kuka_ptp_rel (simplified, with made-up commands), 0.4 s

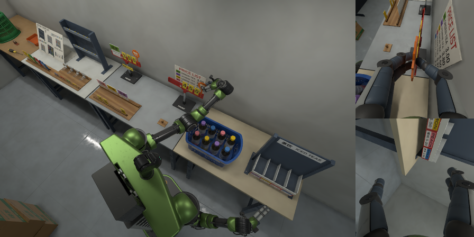R joints 50 7 134 6 -109 -48, 465 -538 108, 90 -20 -39, 43 29 85, 126, tips 0 -75 146, 12 74 147, -12 74 147. L joints -5 75 51 -55 -97 166, 737 343 340, -36 69 -63, 91 41 -7, 0, tips 0 9 145, 12 -8 147, -12 -8 146. Torso joints 366. Base. Camera 4 -285 1442, 32 41 -86, 78 -62 -1

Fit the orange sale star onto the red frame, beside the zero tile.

L: PTP_REL {A1 0.00, A2 4.66, A3 -3.14, A4 -0.15, A5 -0.86, A6 -1.25}
L: GRIP(23.0)
L: SET_thumb({thumb_x 0.0, thumb_y 13.2, thumb_z 0.3})
L: SET_index({index_x 0.0, index_y -12.9, index_z 0.2})
L: SET_middle({middle_x 0.0, middle_y -12.8, middle_z 0.2})
